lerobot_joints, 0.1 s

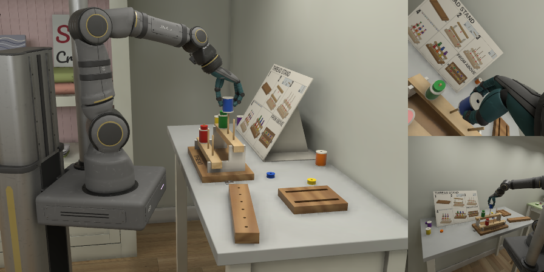R joints -26 -13 17 117 -17 44 36, 357 249 198, 0 0 -100, 96 29 0, 28, tips 12 18 105, 20 58 106, 5 58 105. Torso joints 495. Base. Camera 455 -1139 465, -12 96 -26, 99 12 0
{"j1.pos": -25.8, "j2.pos": -13.1, "j3.pos": 17.4, "j4.pos": 116.6, "j5.pos": -17.4, "j6.pos": 44.0, "j7.pos": 36.2, "grip.pos": 34, "thumb_x.pos": 12.3, "thumb_y.pos": 17.9, "thumb_z.pos": 104.6, "index_x.pos": 20.0, "index_y.pos": 58.2, "index_z.pos": 105.6, "middle_x.pos": 5.4, "middle_y.pos": 58.4, "middle_z.pos": 104.9, "t1.pos": 495.0, "forward.pos": 0.0, "left.pos": 0.0, "turn_left.pos": 0.0}

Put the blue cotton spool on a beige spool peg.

{"j1.pos": -26.1, "j2.pos": -12.9, "j3.pos": 15.8, "j4.pos": 116.9, "j5.pos": -14.7, "j6.pos": 42.5, "j7.pos": 34.4, "grip.pos": 16, "thumb_x.pos": 13.6, "thumb_y.pos": 25.0, "thumb_z.pos": 103.6, "index_x.pos": 19.4, "index_y.pos": 53.7, "index_z.pos": 104.8, "middle_x.pos": 5.4, "middle_y.pos": 56.4, "middle_z.pos": 104.9, "t1.pos": 495.0, "forward.pos": 0.2, "left.pos": 0.1, "turn_left.pos": 0.0}
